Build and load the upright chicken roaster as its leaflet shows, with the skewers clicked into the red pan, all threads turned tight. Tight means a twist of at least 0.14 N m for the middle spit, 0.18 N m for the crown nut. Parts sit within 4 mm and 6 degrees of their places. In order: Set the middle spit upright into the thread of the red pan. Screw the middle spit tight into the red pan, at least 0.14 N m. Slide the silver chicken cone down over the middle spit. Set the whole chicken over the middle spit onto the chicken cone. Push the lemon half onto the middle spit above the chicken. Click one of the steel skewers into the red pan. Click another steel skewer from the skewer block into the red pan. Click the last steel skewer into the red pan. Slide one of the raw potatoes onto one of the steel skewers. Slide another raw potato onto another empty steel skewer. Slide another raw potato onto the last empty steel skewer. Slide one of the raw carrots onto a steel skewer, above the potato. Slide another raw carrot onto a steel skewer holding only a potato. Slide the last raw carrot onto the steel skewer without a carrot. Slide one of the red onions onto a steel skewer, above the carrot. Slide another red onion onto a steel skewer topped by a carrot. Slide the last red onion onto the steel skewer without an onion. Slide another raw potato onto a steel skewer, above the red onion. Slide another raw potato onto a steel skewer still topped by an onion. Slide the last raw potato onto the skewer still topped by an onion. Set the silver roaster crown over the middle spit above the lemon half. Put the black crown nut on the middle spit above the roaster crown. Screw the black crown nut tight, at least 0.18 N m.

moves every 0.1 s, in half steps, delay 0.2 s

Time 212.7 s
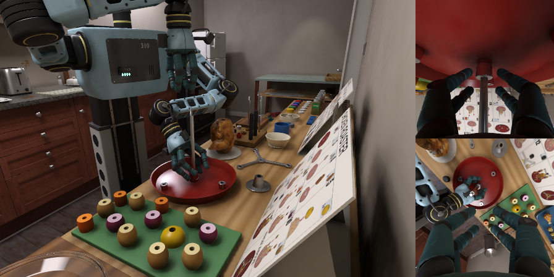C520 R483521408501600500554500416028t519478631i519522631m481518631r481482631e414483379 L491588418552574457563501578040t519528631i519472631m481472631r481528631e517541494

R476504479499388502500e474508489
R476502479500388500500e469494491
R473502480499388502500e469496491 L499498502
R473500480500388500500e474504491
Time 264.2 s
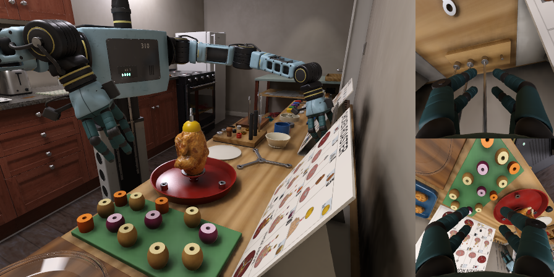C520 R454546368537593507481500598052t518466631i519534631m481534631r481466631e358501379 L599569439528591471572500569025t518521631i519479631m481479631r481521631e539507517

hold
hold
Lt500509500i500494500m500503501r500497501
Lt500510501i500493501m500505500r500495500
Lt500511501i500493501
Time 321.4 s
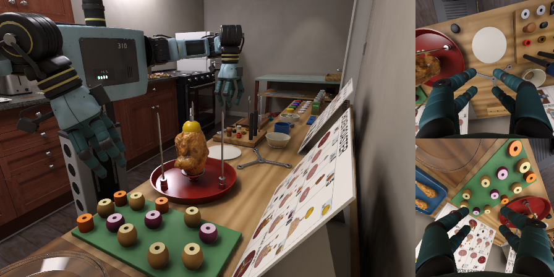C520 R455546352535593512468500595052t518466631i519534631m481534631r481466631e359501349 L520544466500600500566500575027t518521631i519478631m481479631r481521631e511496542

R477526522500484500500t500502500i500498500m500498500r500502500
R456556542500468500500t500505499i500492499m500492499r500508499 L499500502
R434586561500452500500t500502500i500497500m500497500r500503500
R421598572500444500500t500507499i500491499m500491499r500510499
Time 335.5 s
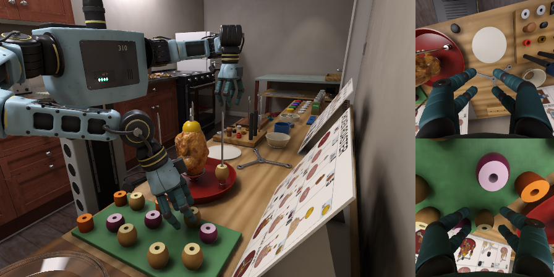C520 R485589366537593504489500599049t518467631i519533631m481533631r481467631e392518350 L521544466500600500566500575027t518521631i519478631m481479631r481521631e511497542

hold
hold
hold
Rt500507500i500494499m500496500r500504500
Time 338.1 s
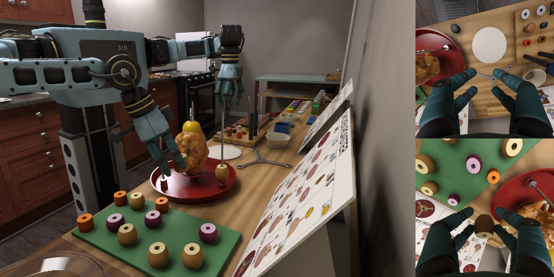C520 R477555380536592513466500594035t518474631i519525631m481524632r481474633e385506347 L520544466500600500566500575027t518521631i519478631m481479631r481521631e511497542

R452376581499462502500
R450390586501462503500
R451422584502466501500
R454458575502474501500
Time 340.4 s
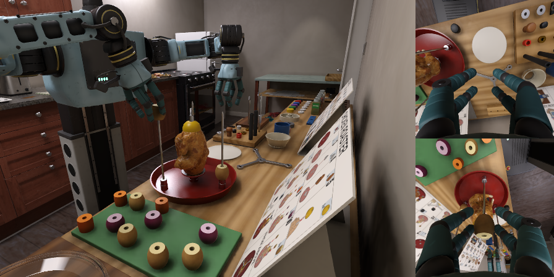C520 R463539405529593524436500577035t518474631i519525631m481524632r481474633e386499347 L520544466500600500566500575027t518521631i519478631m481479631r481521631e511497542

R498594499
R497604501
R497612501501500498500
R497616501
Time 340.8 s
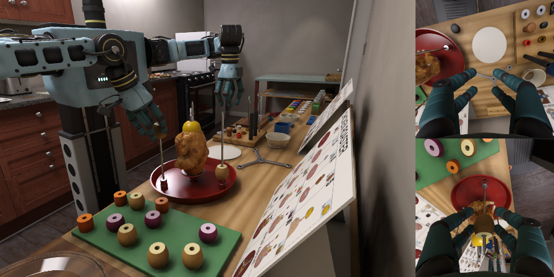C520 R463554404531592526436500577035t518474631i519525631m481524632r481474633e383506346 L520544466500600500566500575027t518521631i519478631m481479631r481521631e511497542

R497618501
R496612501e506540508
R496590501
R496566501
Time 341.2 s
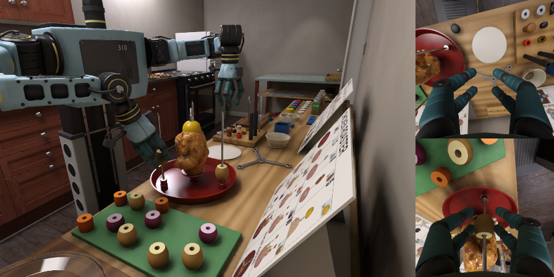C520 R463574404531591526436499577035t518474631i519525631m481524632r481474633e383514348 L520544466500600500566500575027t518521631i519478631m481479631r481521631e511497542

R497536501
hold
hold
hold
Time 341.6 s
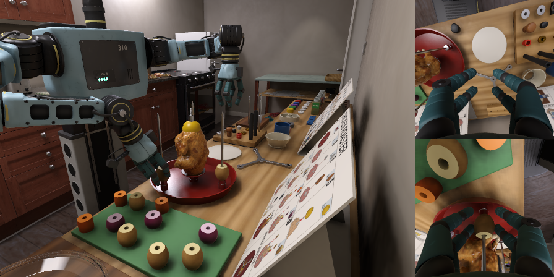C520 R463583405531591526436500577035t518474631i519525631m481524632r481474633e384517348 L520544466500600500566500575027t518521631i519478631m481479631r481521631e511497542

Rm500498499r500502499
Rm500499500r500501500
R498500499t500499500i500501500m500501500r500499500
R495498496t500496500i500504500m500503500r500497500
R476490479500504500500t500494500i500506500m500505500r500495500
R456478457500512500500t500495500i500506500m500510499r500492499
R453468430500536500500m500507499r500495499
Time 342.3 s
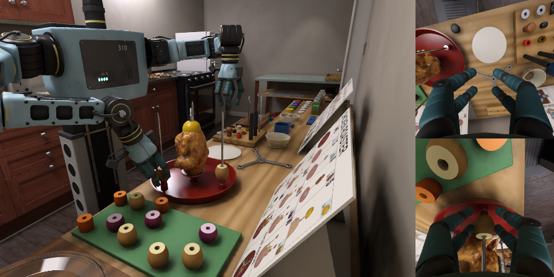C520 R463583404531591526436500577040t518472631i519527631m481526632r481472633e382517348 L520544466500600500566500575027t518521631i519478631m481479631r481521631e511497542

R460462409499564502500t500498500
R475466398499586502500r500500499
R482472394499596502500
R489484392499600502500
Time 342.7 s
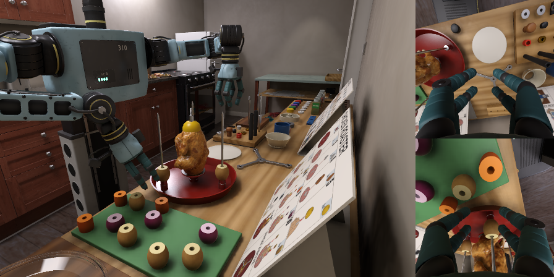C520 R456578392536592517457500590048t518468631i519532631m481533631r481466632e367512348 L520544466500600500566500575027t518521631i519478631m481479631r481521631e511497542

R490492390499602502500
R490496390499602502500m500499500
R491500393499598502500e505492498
R493508413499582502500e514498496
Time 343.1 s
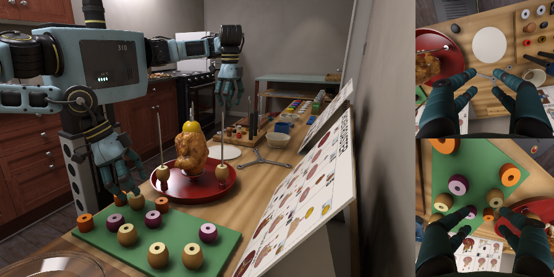C520 R454575372538592495515499599049t518467631i519532631m481533631r481467631e362510349 L520544466500600500566500575027t518521631i519478631m481479631r481521631e511497542

R496516435499560502500
R496518463499536502500
R497512480497520501500
hold
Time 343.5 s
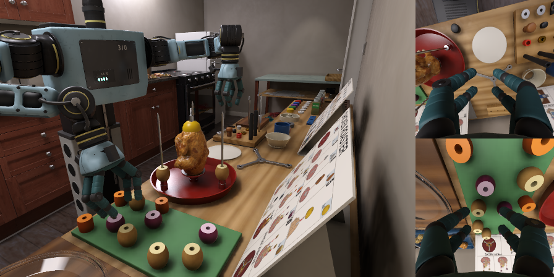C520 R453577358531593479557499582049t518467631i519532631m481533631r481467631e363510349 L520544466500600500566500575027t518521631i519478631m481479631r481521631e511497542

hold
hold
hold
hold
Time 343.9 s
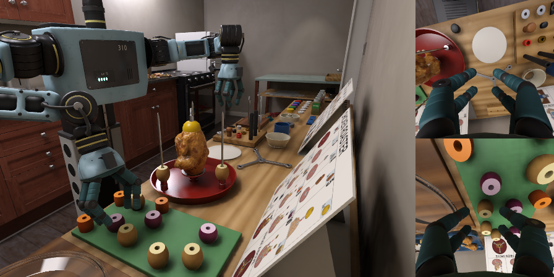C520 R452578356529593476562501579049t518467631i519532631m481533631r481467631e364511349 L520544466500600500566500575027t518521631i519478631m481479631r481521631e511497542

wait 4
R499528502503500499500
R499556504
R499572504
R499564504
R497540501
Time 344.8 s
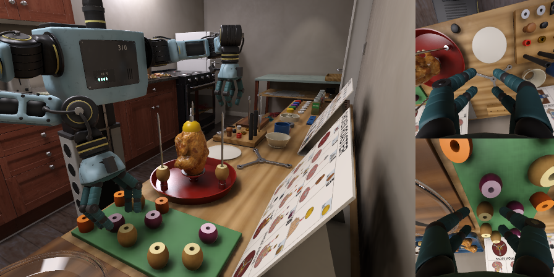C520 R452584356529593477562500579049t518467631i519532631m481533631r481467631e365513349 L520544466500600500566500575027t518521631i519478631m481479631r481521631e511497542

R497518501
hold
hold
hold
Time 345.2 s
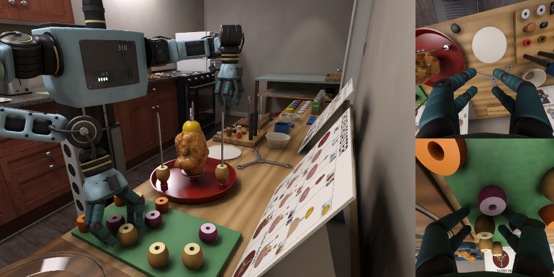C520 R452590356530593477562499579049t518467631i519532631m481533631r481467631e366515349 L520544466500600500566500575027t518521631i519478631m481479631r481521631e511497542

Rt500507500i500496500m500496500r500504500
hold
Rt500506500i500496500m500496500r500504500
Ri500496500m500496500r500504500
Rm500496500r500504500
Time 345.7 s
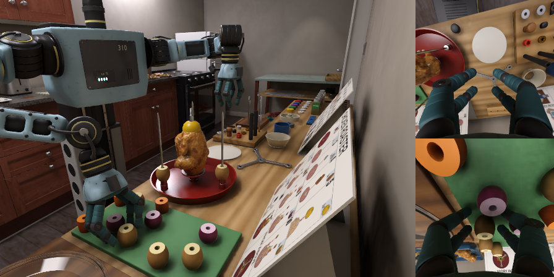C520 R452591356530593477562499579040t518473631i519529631m481530631r481470631e366515349 L520544466500600500566500575027t518521631i519478631m481479631r481521631e511497542

Rm500496500r500504500
Rm500496500r500504500
Ri500499500m500496500
hold
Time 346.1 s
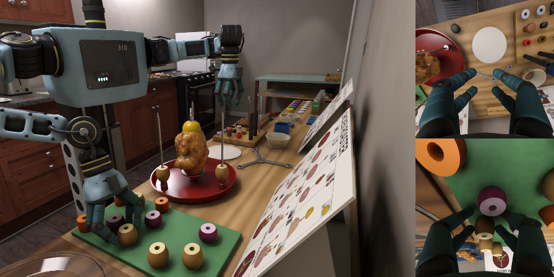C520 R452590356530593477562499579036t518474631i519526631m481526631r481473631e366515349 L520544466500600500566500575027t518521631i519478631m481479631r481521631e511497542

Rm500496500r500504500
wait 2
R502464505
R506428513
R523396531
R539388552
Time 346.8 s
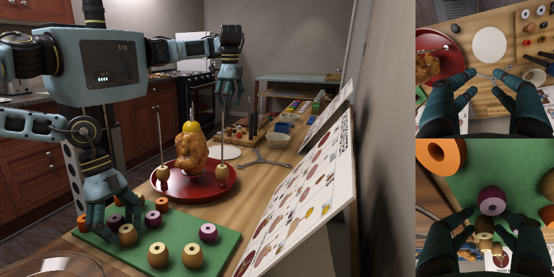C520 R453588356530593477562499579035t518474631i519526631m481526632r481474632e366513349 L520544466500600500566500575027t518521631i519478631m481479631r481521631e511497542

R555384573e577478487
R566382583
R570382589
R573382592
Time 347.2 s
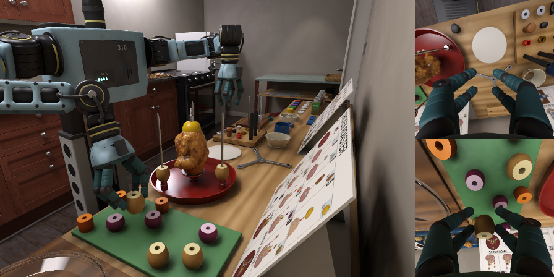C520 R460569365530593477562499579035t518475631i519526631m481526632r481474632e376510347 L520544466500600500566500575027t518521631i519478631m481479631r481521631e511497541

R573382594
R570382595
R568388603
R560398611
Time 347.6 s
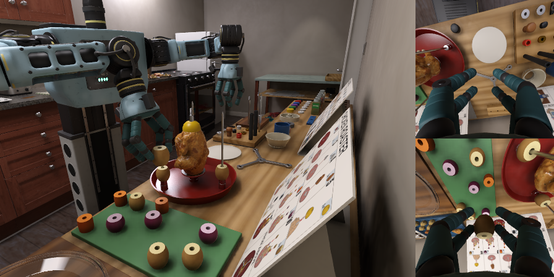C520 R472548381529593477562500579035t518475631i519526631m481526632r481474632e398504349 L520544466500600500566500575027t518521631i519478631m481479631r481521631e511497541

R547418629e619438566
R534438644e609428577
R518462657e598422588
R504484663e587432595
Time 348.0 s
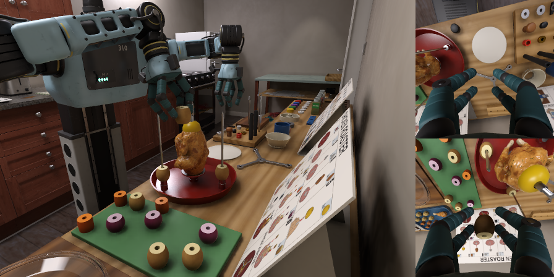C520 R483532400529593477562500579035t518475631i519526631m481526632r481474632e419494359 L521544466500600500566500575027t518521631i519478631m481479631r481521631e511497542

R497496664501500498500
R494500659e572452613
R495500638e556460605
R494500612e541472589
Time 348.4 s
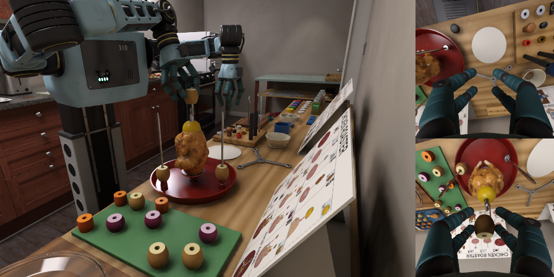C520 R485528428529593476562501578035t518475631i519526631m481526632r481474632e434484377 L521544466500600500566500575027t518521631i519478631m481479631r481521631e511497542

R495502575e524486557
R496502541e514498533
R497500516
hold
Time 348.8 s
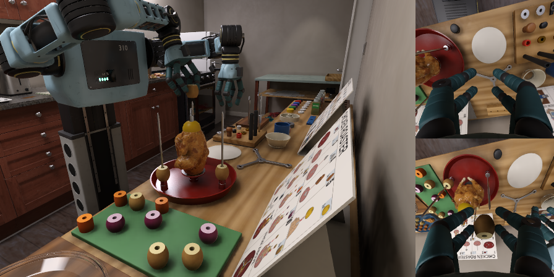C520 R484529447529593476562501578035t518475631i519526631m481526632r481474632e439480389 L521544466500600500566500575027t518521631i519478631m481479631r481521631e511497541

hold
hold
hold
hold
hold
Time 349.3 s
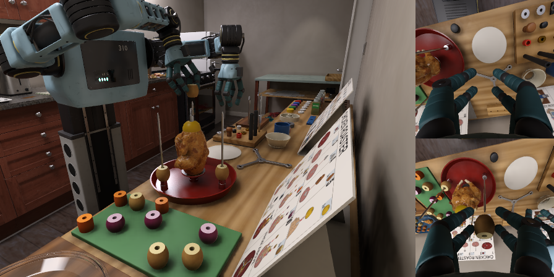C520 R484529448529593477562500578035t518475631i519526631m481526632r481474632e440480390 L521544466500600500566500575027t518521631i519478631m481479631r481521631e511497541

hold
hold
R496500499
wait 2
R496516499
R496532501
R496542501
R496542501
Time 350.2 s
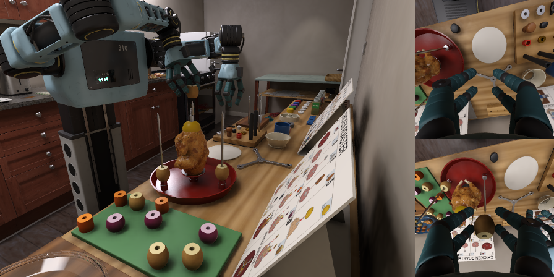C520 R484531448529593477562500578035t518475631i519526631m481526632r481474632e440481389 L521544466500600500566500575027t518521631i519478631m481479631r481521631e511497541

R498542499
R496548499498500499500
R496564501497500497500
R496580501498500495500
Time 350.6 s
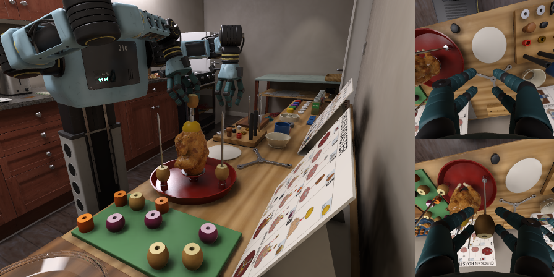C520 R484539448529593476562500578035t518475631i519526631m481526632r481474632e441484389 L521544466500600500566500575027t518521631i519478631m481479631r481521631e511497541

R496594499498500495500
R498604499
R496610501e512540515
R496616501e511546512
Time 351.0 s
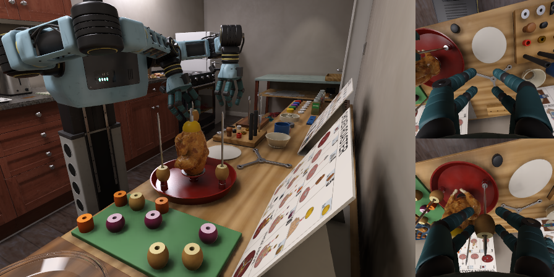C520 R484554448532591475562500578035t518475631i519526631m481525632r481474632e443491390 L521544466500600500566500575027t518521631i519478631m481479631r481521631e511497541

R496616499e510552514
R496612501e509554516
R496592499
R496566501
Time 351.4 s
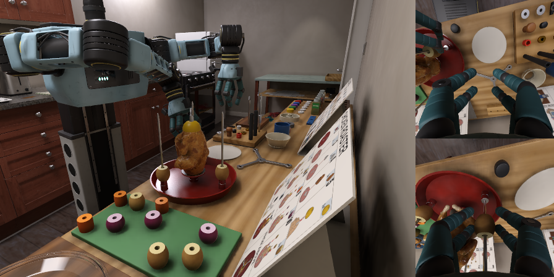C520 R484575448531591474562500578035t518475631i519526631m481525632r481474632e444499393 L521544466500600500566500575027t518521631i519478631m481479631r481521631e511496541

R496534499
R496514499
hold
R498500499
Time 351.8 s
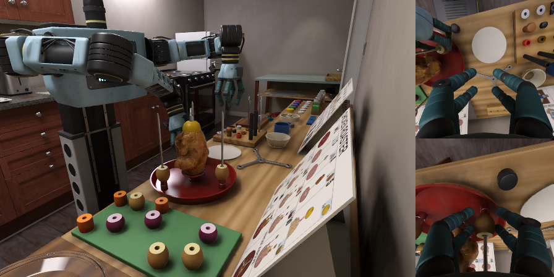C520 R484583448532591475562500578035t518475631i519526631m481525632r481474632e445503394 L521544466500600500566500575027t518521631i519478631m481479631r481521631e511497541

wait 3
Rm500498500r500502500
Rm500499500r500501500
Rt500499500i500501500m500501500r500499500
Rt500496500i500504500m500503500r500497500
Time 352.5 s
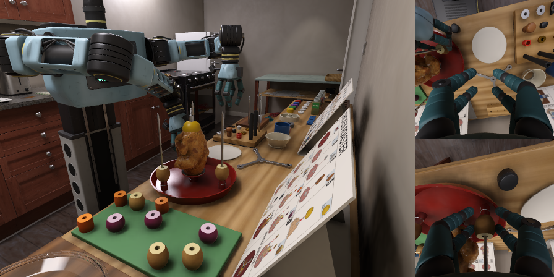C520 R484583448532591475562500578035t518475631i519526631m481526632r481474632e445503394 L521544466500600500566500575027t518521631i519478631m481479631r481521631e511497541

Rt500494500i500506500m500505500r500494500
Rm500507499r500494499
Rm500505499r500496499
Rm500502499
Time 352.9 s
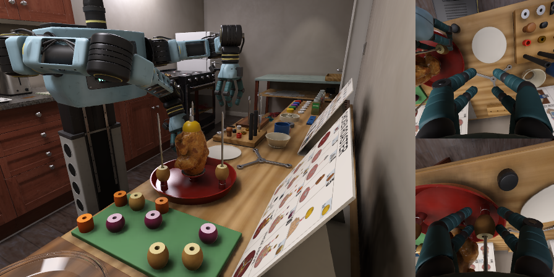C520 R484583448532591475562500578045t518469631i519530631m481530632r481470632e445503394 L521544466500600500566500575027t518521631i519478631m481479631r481521631e511497541

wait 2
R492496504
R469480515500496500500
R447458524500490500500
R435424509500474500500
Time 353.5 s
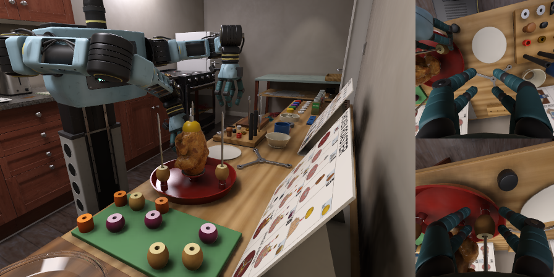C520 R483582449532591475562500579047t518469631i519531631m481532631r481468631e445503394 L521544466500600500566500575027t518521631i519478631m481479631r481521631e511497541

R435392485500460500500
R439370461499448502500
R442356448499444502500r500501500e432410399
R444352442499440502500
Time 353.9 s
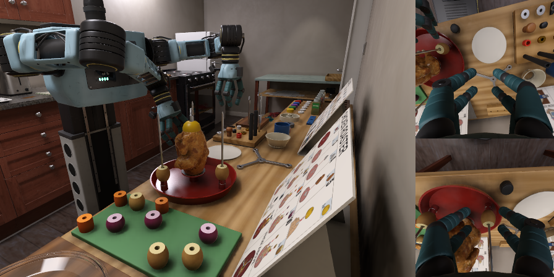C520 R472567448536592482545500589047t518469631i519531631m481532631r481468631e441494385 L521544466500600500566500575027t518521631i519478631m481479631r481521631e511497541

R446350443499440502500
R446354436497438501500
R448360426497436501500
R452380402497432501500
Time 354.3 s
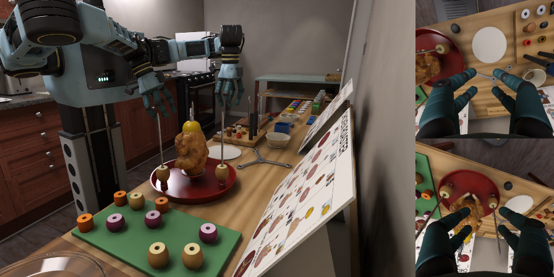C520 R464541438539592496511499599047t518469631i519531631m481532631r481468631e424481367 L521544466500600500566500575027t518521631i519478631m481479631r481521631e511497542

R458406379499430504500
R469448355499430504500
R479488344497432503500
R495536347497432501500
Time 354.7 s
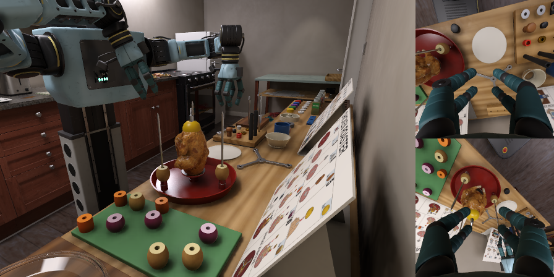C520 R457524420537592512471500596047t518469631i519531631m481532631r481468631e396486350 L520544466500600500566500575027t518521631i519478631m481479631r481521631e511497542

R511576362497432501500
R524610385497432501500
R534630404496434501500e487552500
R538642418496438501500
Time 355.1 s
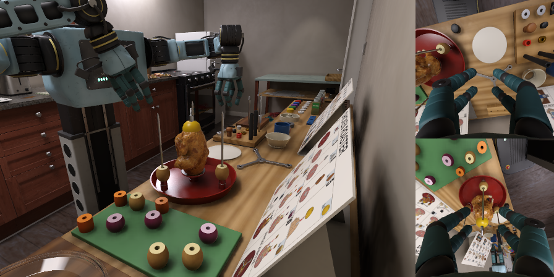C520 R457534397529592525435499576047t518469631i519531631m481532631r481468631e376499346 L520544466500600500566500575027t518521631i519478631m481479631r481521631e511497542

R539646425496440501500
R538644429496440501500
R536640434496444501500
R530622447496454499500
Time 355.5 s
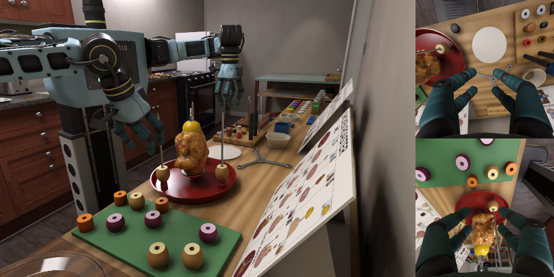C520 R464558383517593533412499547047t518469631i519531631m481532631r481468631e380508347 L520544466500600500566500575027t518521631i519478631m481479631r481521631e511497542

R520600461498468499500
R512566477498480499500
R505538487
hold
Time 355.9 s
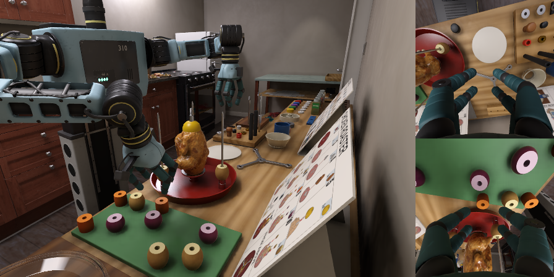C520 R469576376509593536404499526047t518469631i519531631m481532631r481468631e388515348 L521544466500600500566500575027t518521631i519478631m481479631r481521631e511497542

R498506499
hold
hold
hold
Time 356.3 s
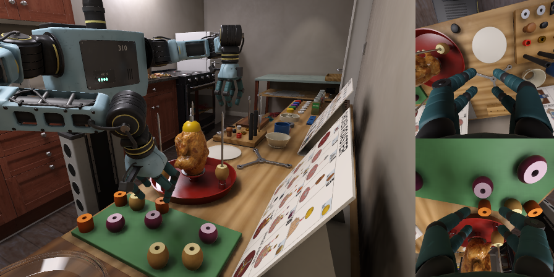C520 R469578375509593535403500525047t518469631i519531631m481532631r481468631e388516348 L520544466500600500566500575027t518521631i519478631m481479631r481521631e511497542

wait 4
R499500502
hold
hold
hold
R498526499498498499500i500499500m500499500r500501500e506502502
R496554499t500504499i500494499m500493499r500507499
R496568499t500501500i500499500m500499500r500501500
R496564499t500505500i500494499m500493499r500507499
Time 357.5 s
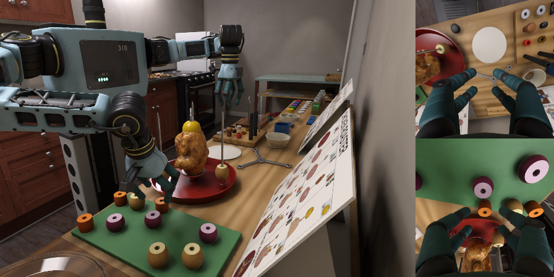C520 R469580375509593535403500524046t518469631i519531631m481532631r481469631e389516349 L520544466500600500566500575027t518521631i519478631m481479631r481521631e511497542

R498540499t500500501i500501500m500501500r500499500
Rr500498500
Rt500498500i500503501
hold
